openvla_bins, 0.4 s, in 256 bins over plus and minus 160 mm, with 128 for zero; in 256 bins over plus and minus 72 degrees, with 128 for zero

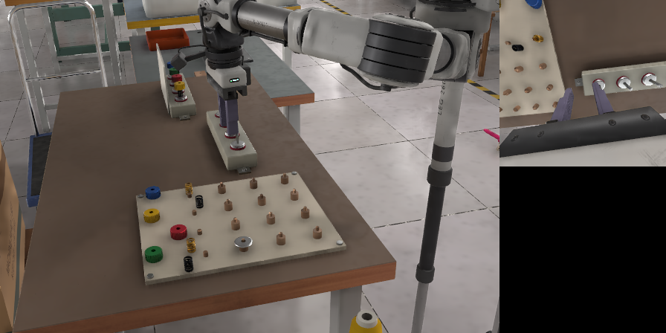R -40 -83 1109, 5 89 46, -33 -42 85, 36. Base. Camera 527, -4 -89 -46

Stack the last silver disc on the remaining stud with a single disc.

136 163 63 129 122 125 84 128 128 128
